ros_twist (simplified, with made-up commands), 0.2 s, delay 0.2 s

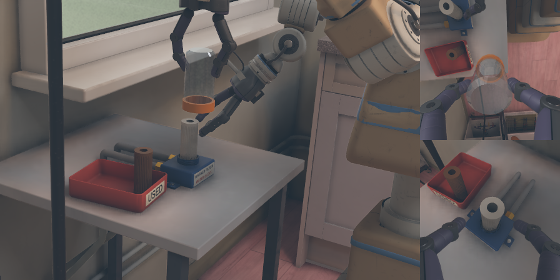R 436 82 123, 56 42 -72, 61 -79 1, 67, tips 0 -42 146, 0 41 147. L 357 233 286, 0 0 -100, -100 0 0, 46, tips 0 31 145, 0 -31 146. Base. Camera -257 1225 585, 48 -81 -35, -85 -53 6

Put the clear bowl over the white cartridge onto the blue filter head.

right_twist: {linear: {x: -0.068, y: -0.187, z: 0.048}, angular: {x: 0.02, y: 0.02, z: -0.21}}
right_gripper: {position: 0.066}
right_thumb: {thumb_x: 0.000, thumb_y: 0.000, thumb_z: 0.000}
right_index: {index_x: 0.000, index_y: 0.000, index_z: 0.000}
left_twist: {linear: {x: 0.108, y: -0.145, z: -0.066}, angular: {x: 0.00, y: 0.00, z: 0.00}}
left_gripper: {position: 0.031}
left_thumb: {thumb_x: 0.000, thumb_y: 0.000, thumb_z: 0.000}
left_index: {index_x: 0.000, index_y: 0.000, index_z: 0.000}
cmd_vel: {linear: {x: 0.000, y: 0.000}, angular: {z: 0.00}}
